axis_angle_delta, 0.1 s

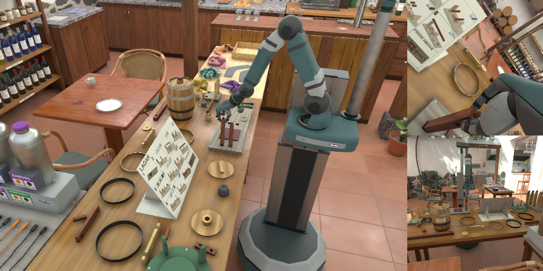R -14 -440 192, -18 -1 -98, 5 -100 0, 7, tips 15 30 124, 16 59 126, 7 45 63. Base. Camera 1319 -104 1049, -78 -26 -57, -32 95 0

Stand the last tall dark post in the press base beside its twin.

position: 0.1 0.0 -0.2; rotation: 0.05 -0.99 0.10 0.2; gripper: 0.0; thumb: 0.2 1.9 -0.6; index: 0.4 -1.9 -0.7
base: 0.0 0.0 0.0
